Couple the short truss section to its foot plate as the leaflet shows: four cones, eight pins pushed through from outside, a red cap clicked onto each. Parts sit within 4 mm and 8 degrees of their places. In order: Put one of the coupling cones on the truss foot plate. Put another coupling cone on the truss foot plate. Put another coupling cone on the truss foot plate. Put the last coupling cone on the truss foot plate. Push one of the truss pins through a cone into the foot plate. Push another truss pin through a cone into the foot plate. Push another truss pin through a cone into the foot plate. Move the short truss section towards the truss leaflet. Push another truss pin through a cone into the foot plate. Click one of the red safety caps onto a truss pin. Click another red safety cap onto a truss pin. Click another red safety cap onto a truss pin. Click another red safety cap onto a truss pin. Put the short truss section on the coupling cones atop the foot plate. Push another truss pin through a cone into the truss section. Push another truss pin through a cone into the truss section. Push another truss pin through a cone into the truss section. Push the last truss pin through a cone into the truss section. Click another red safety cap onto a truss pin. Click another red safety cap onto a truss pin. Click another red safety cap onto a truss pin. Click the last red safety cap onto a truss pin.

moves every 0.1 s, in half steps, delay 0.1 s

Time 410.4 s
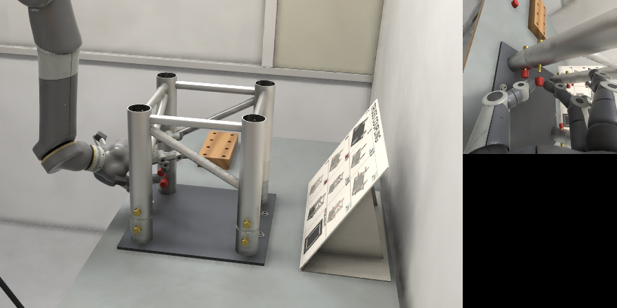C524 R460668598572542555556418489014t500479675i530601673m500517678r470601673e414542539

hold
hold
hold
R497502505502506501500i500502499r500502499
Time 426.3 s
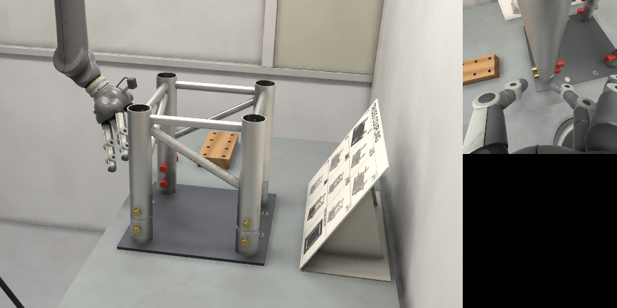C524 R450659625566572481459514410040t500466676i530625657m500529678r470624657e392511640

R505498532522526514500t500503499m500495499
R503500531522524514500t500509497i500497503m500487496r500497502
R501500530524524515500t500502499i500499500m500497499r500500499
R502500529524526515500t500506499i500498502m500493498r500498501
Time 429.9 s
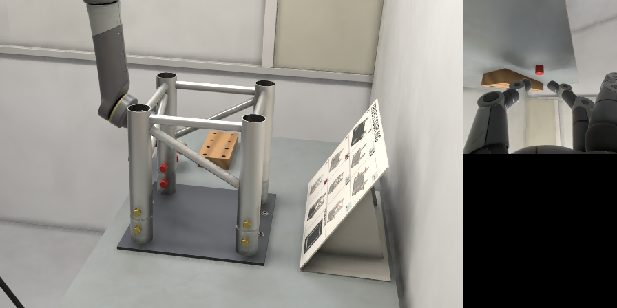C524 R463680666545564562421496561031t500471676i530622659m500526678r470625657e414538617

hold
R498510499
R498520499
R501526498
R501522498t500504500i500503498m500497501
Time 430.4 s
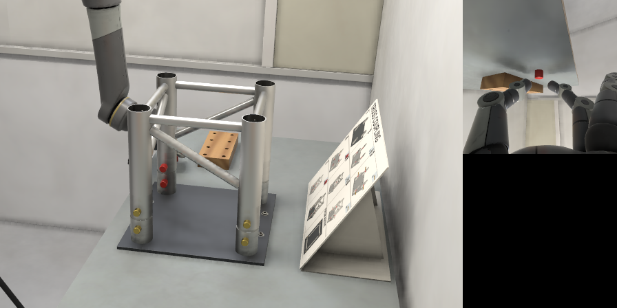C524 R463683666545565562421496561031t500471676i530622659m500526678r470625657e414540617

R498518499t500505500m500490501
R500512500t500505500m500495500
R500508500t500505500m500494500
Rt500505500m500497499
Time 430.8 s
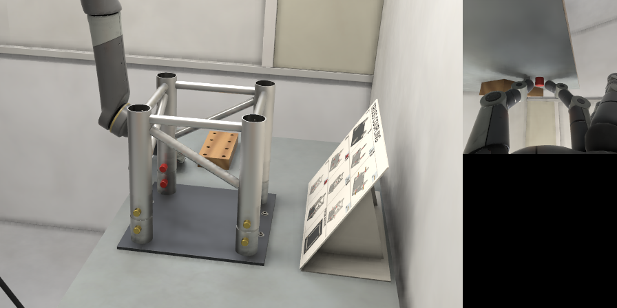C524 R463686666545564562421497561020t500476676i530624657m500520678r470625657e414544617

Rt500505500m500497500
Rt500503499i500499501m500496499r500499501
Rt500505498i500495504m500491497r500497503
R497502501t500508497i500493506m500488495r500492507
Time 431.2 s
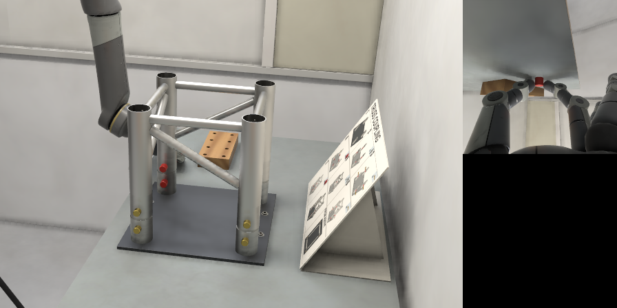C524 R463686665546564562421497562016t500478676i530624657m500517678r470625657e414545617

R497498501i500492506r500491507
R497492501t500509497i500492506r500491507
R500490500502500501500t500507498i500492506m500492498r500492506
Rt500504499i500492505m500496499r500492505
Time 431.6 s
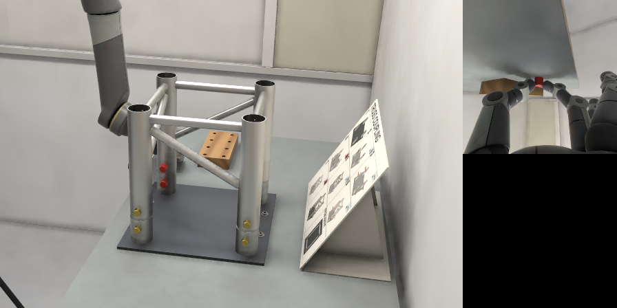C524 R463685666545564562421497561013t500479676i530615665m500515677r470614666e414544617

Rt500503499i500492505m500496499r500495503
Ri500493504
R500498500i500497502r500498501
R500488500i500500501
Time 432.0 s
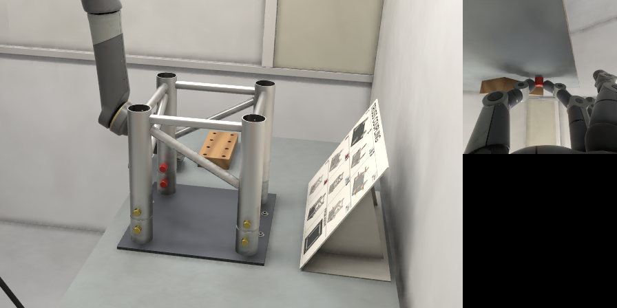C524 R463685666545564562421496561014t500479676i530605671m500516678r470608670e414543616

R498478499
R494468490495498502500e494456506
R489466478486496504500i500501499r500501500e490440510
R481470464477496508500i500502498m500494498e487434511
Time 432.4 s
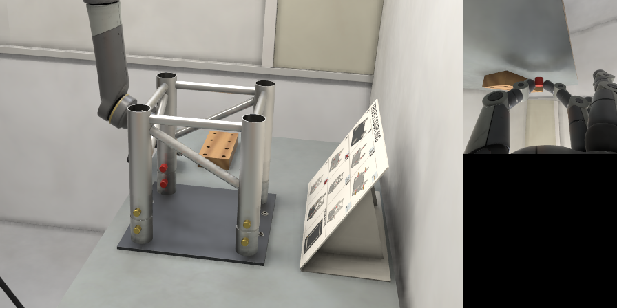C524 R462679664544566560421497561014t500479676i530607671m500516678r470606670e414538617

R474478452469494510500t500504498i500500499m500493497r500498501e483430511
R472480448465494513500t500505498i500496502m500492497r500498501e478432515
R468482446464494512500t500506498i500492504m500491497r500497502e475440520
R468480446463494509500t500507498i500492504m500490496r500495503
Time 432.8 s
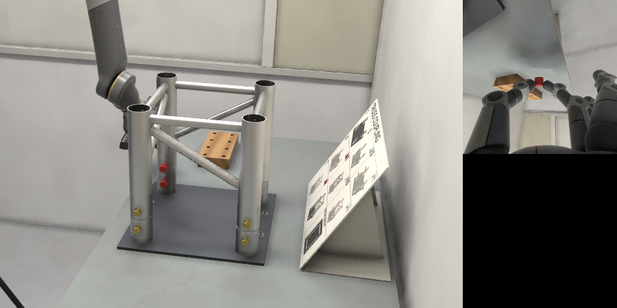C524 R457675655537580548418503558013t500479676i530606670m500516678r470605671e410524619

R465480447463496509500i500493504m500489496
R464480446463498509500i500495503r500497501
R462482445462498507500r500498501
R461482447460496506500r500497501
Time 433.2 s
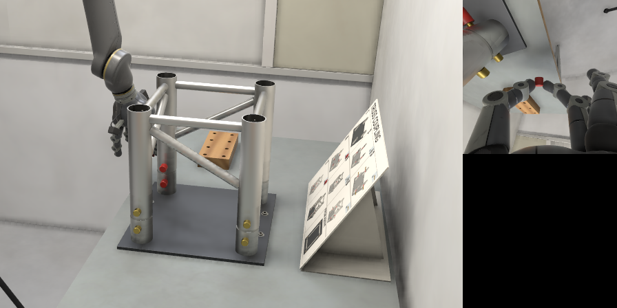C524 R449671640530593523416514552013t500479676i530597675m500515678r470601674e403512625

R461482447460496506500i500498500r500496502
R468480441462498502500
R472482434461500501500r500497501
R481480430460500498500
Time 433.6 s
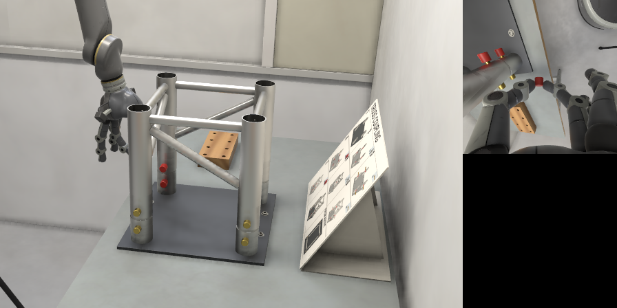C524 R441666627527596497414526544013t500479676i530594676m500515678r470597676e393506636

R492480427460498498500
R497482427461498497500e463518542
R500482425461498497500e466524541
R502480421459498496500e469530540
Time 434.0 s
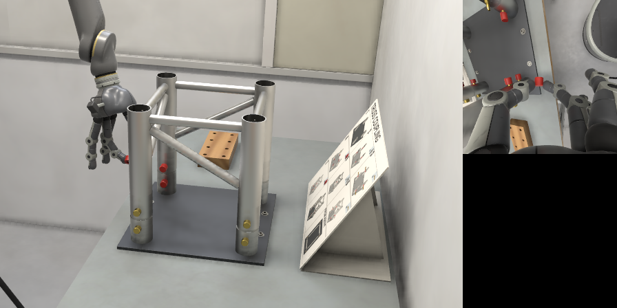C524 R439662611529591471414538533013t500479676i530594676m500515678r470595676e384508646

R500480425462498495500e472536539
R499482427462496495500e467544543
R499480427462496495500e468552542
R502484430463498493500e474556536
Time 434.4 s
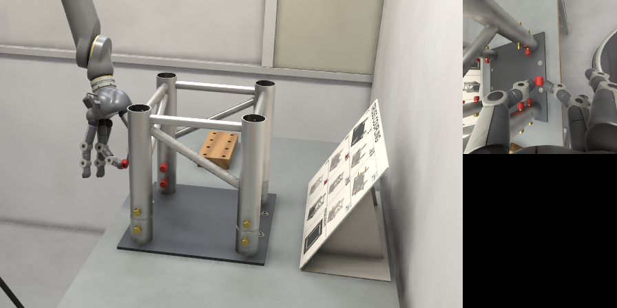C524 R439658596532580450414547521013t500479676i530594676m500515678r470595676e377515654

R507490438467498493500e486558526
R519514458480500498500e509554509
R532534479493502501500t500506498m500491496r500499500e534544489
R538540484498504499500t500505498i500500501m500492497e540540481
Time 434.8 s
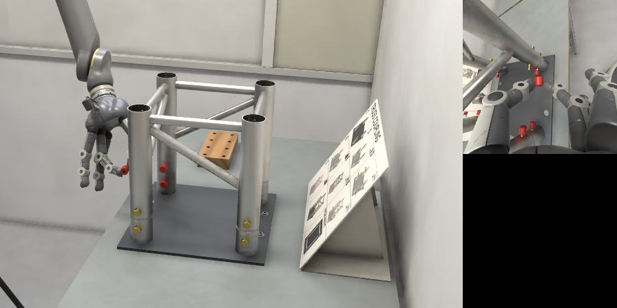C524 R442658582535567434415552509013t500479676i530594676m500515678r470595676e375526659

R536534484499506497500t500503499i500503499m500496498r500503499
R535526483500506496500i500507497m500495498r500507497
R536518481500504496500i500508496r500508496
R535516478500506496500i500508496r500507496
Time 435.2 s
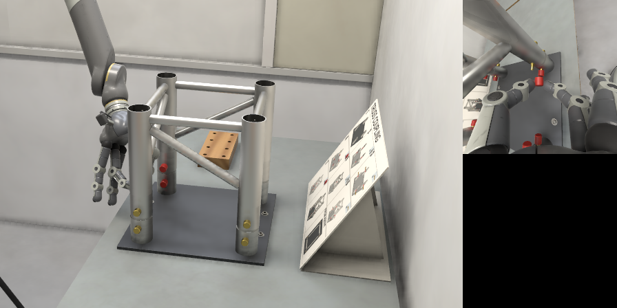C524 R449664579533566432417554512014t500479676i530597675m500516678r470598675e384534654

R531516481501506494500i500506497r500506497
R520512484500504496500e520514484
R509504487e518502485
R504500493e509498491
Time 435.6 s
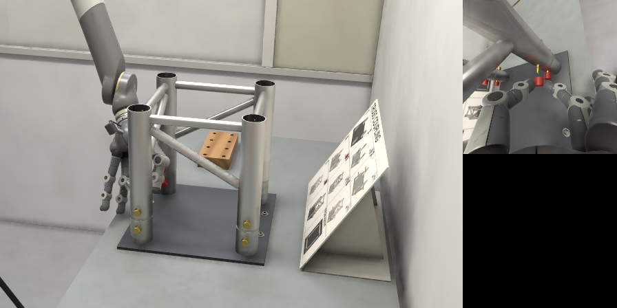C524 R456668575532564430419557515014t500479676i530606671m500516678r470606671e390538650

Ri500501499r500501499
hold
hold
hold
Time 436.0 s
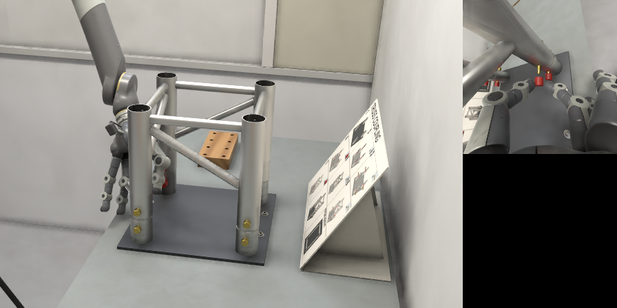C524 R456667574532564431419557515014t500479676i530606670m500516678r470607670e391538649

R500500496500504500500
R500500491498506499500
R501500489
R500500491
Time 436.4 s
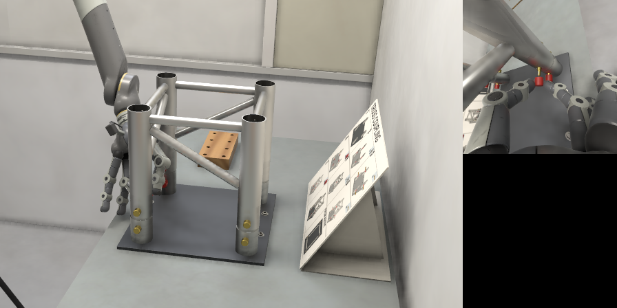C524 R456668573531564429420557517014t500479676i530607670m500516678r470607670e392538648

R498500492
R497500489
R498500487
R499500490
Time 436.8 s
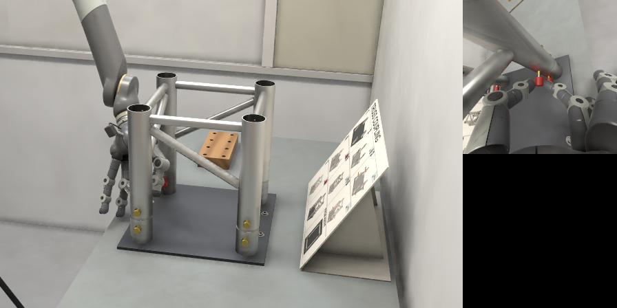C524 R456667571531564429420557517014t500479676i530607670m500516678r470607670e392539647

R499500493
hold
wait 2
Rt500501499m500497499
Rt500501500m500499500
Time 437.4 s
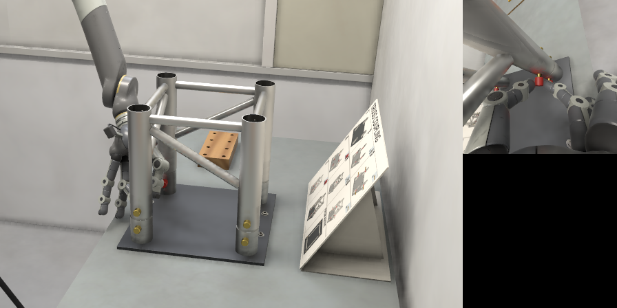C524 R456668570531564429420557517014t500479676i530607670m500516678r470607670e392539647

Rt500499500m500502500
Rt500497500m500503500
Rt500496500m500503500
Rt500497500
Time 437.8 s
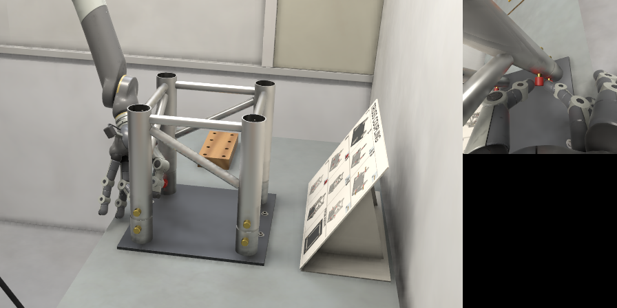C524 R456668570531564429420557517017t500477676i530607670m500518678r470607670e392539647

Rt500499500i500508495m500503500r500508495
Ri500512492m500503500r500512492
Ri500513491r500512491
Ri500510492r500510493
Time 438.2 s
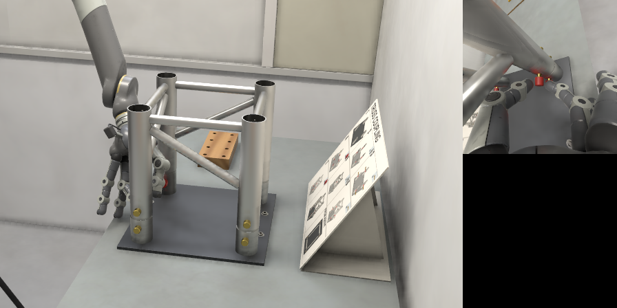C524 R456668570531564429420557517023t500475676i530613666m500521678r470614666e392539647

Ri500506495r500507495
Ri500504497
Rr500501499
R500498504i500501499r500501499
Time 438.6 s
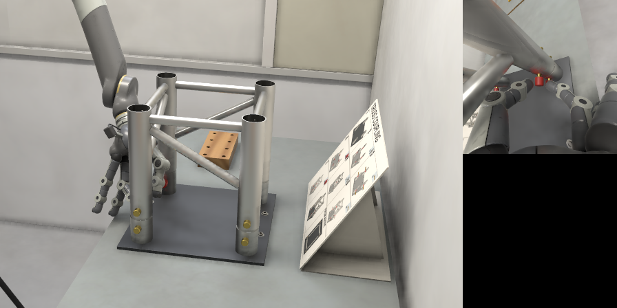C524 R456668570531564429420557517024t500475676i530624658m500522678r470624657e392539647

R499498513
R498498524502496501500
R494496531502494501500
R484490530501494503500
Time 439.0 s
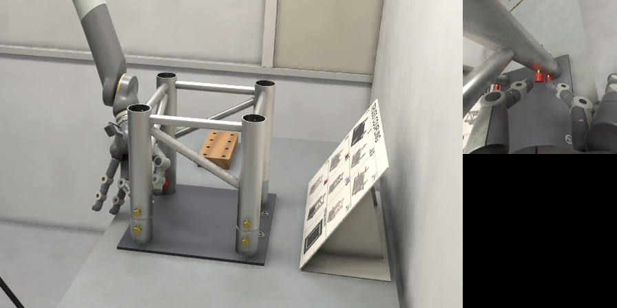C524 R456667572532564430419557516024t500475676i530624657m500522678r470623659e392538648

R475486525500494504500
R466484520502494505500
R463482521502494505500
R463476518500494504500
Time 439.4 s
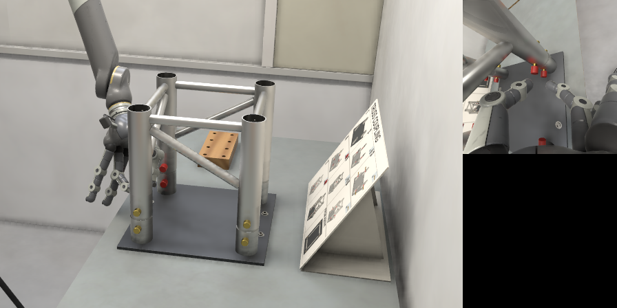C524 R451665578533566432417555512024t500475676i530624657m500522678r470623658e387533652

R463470518501494503500
R463466514499496502500t500492500m500509500
R464462512497496501500t500483500m500517500
R472474510493494508500t500476500m500524500
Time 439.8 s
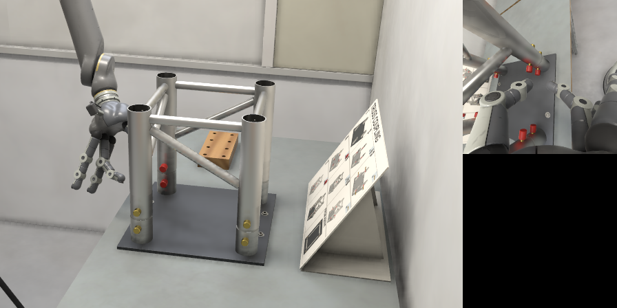C524 R442658582535566434415553509027t500474676i530624657m500524678r470623658e379526657

R484496507486488517500t500473500m500526500
R501508503481482522500t500477500m500521500
R509506496480478523500m500513500
R509500491481476522500
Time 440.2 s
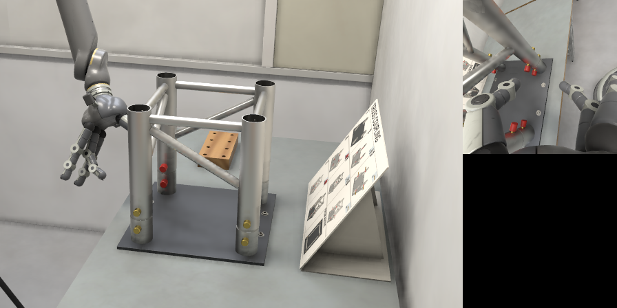C524 R438656584534565432411546499077t500450676i530624657m500550678r470623658e378523656

R509498487482476520500
R509498484483474518500
R509500484484472516500
R505500482485470515500
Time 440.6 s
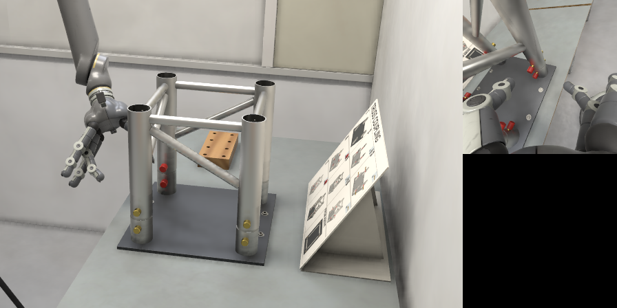C524 R441655581538560429407526473096t500439676i530624657m500558678r470623658e380525655

R504500480485470515500
R503502479486470513500
R503504481490470510500e427568549
R501504482492472510500e416580549
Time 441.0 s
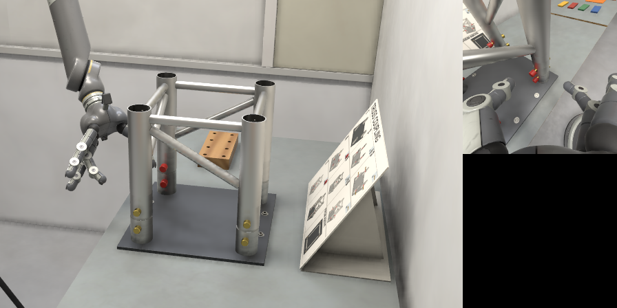C524 R442656578546557432413513453096t500439676i530624657m500558678r470623658e373532661

R499502486494476506500e442562530
R498502483495482504500e490522506
R500504484496484503500
R501504487498484504500
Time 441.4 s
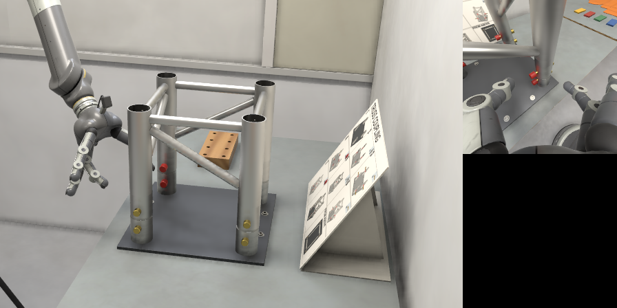C524 R443656573556556439424504435096t500439676i530624657m500558678r470623658e362544667

R498504483497478505500
R497504476497470505500
R498508471499464506500
R496508470501462507500e578500445
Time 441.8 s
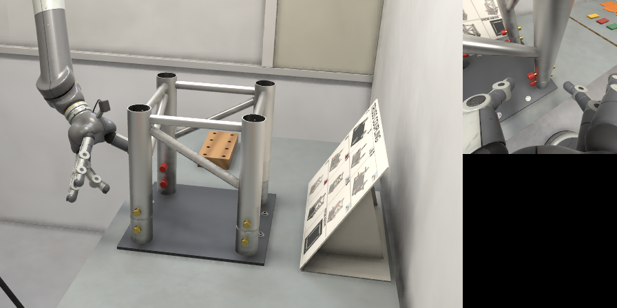C524 R443657570562556445434500425097t500439676i530624657m500558678r470623658e374540661

R494508469501462507500e587498434
R492506468502462505500e596498416
R494502469504462502500e595504406
R498502471503462499500e590508399
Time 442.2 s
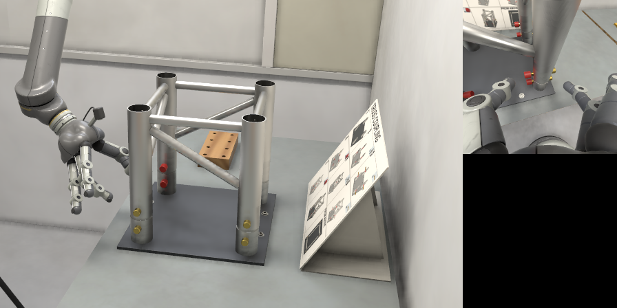C524 R442659564573560467461497408097t500439676i530625657m500559678r470623658e392540647

R506504476503468499500e577508398
R519508483503478499500e557502413
R527512488501488498500e542496427
R530518491e532492442
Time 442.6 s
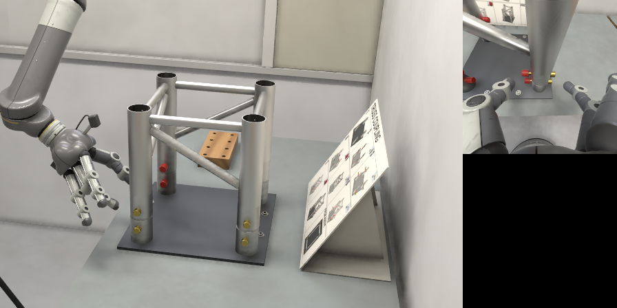C524 R443660559578561485482499402097t500439676i530625657m500559678r470623658e408541628

R532522492e525496446
R532522495e518500460
R528518495e508506482
R520514497
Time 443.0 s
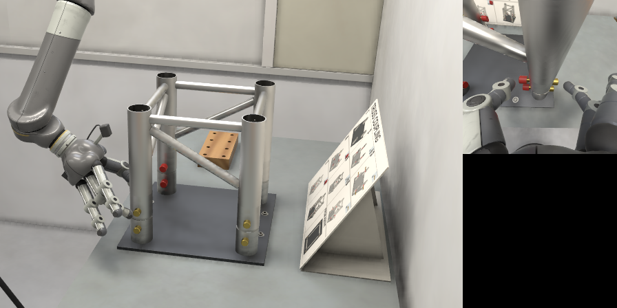C524 R450665558579560486484499401097t500439676i530625657m500559678r470623658e414540617

R510508499
hold
hold
hold
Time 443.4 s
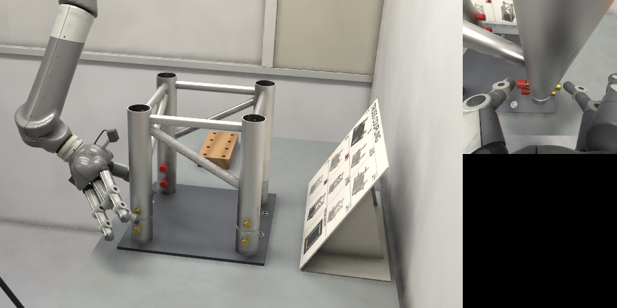C524 R453667557579560487484499401097t500439676i530625657m500559678r470623658e414541616

hold
Rt500507500m500495500
R499500497t500513500m500489500
Rm500489500
Rt500502500i500499501m500495500r500500499
